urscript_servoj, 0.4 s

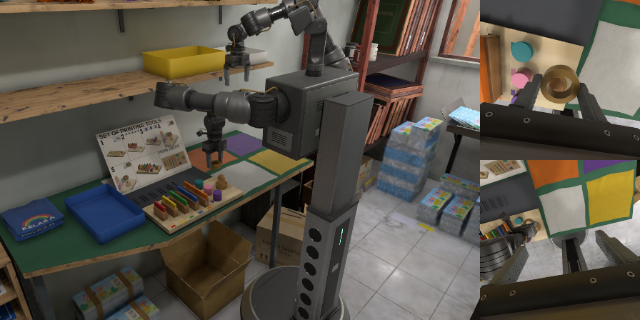R joints 153 -8 -135 96 -25 57 -157, 457 6 490, 0 0 -100, 0 -100 0, 110. L joints 91 26 -112 121 -71 -10 5, 416 179 138, 1 0 -100, 2 -100 0, 57. Torso joints 821. Base. Camera -699 1100 895, 64 -62 -46, -69 -72 2
servoj([2.6739, -0.1415, -2.3496, 1.6684, -0.4426, 0.9973, -2.7462]) # right
rq_move(0) # right
servoj([1.5890, 0.4508, -1.9469, 2.1148, -1.2435, -0.1810, 0.0812]) # left
rq_move(123) # left
set_torso([0.821])
set_base([0.000, 0.000, 0.0000])

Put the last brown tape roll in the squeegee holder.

servoj([2.6724, -0.1430, -2.3495, 1.6683, -0.4426, 0.9955, -2.7455]) # right
servoj([1.6139, 0.4173, -2.0255, 2.2541, -1.1996, -0.2427, 0.2308]) # left
rq_move(136) # left
set_torso([0.822])
set_base([0.000, 0.000, 0.0001])
